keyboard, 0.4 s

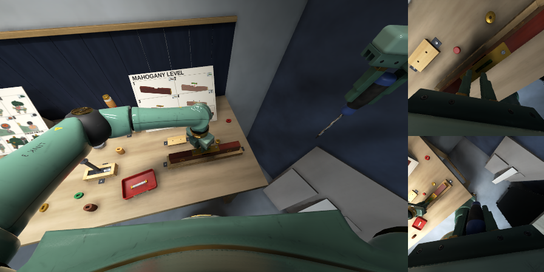R 353 196 248, 2 100 0, 97 -2 -24, 29. L -15 533 315, 1 100 1, 75 0 -66, 20. Base. Head -4 54. Camera 627, 0 81 58, 100 0 0

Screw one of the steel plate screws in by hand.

R> x29 L> a22 s5 k1 q47
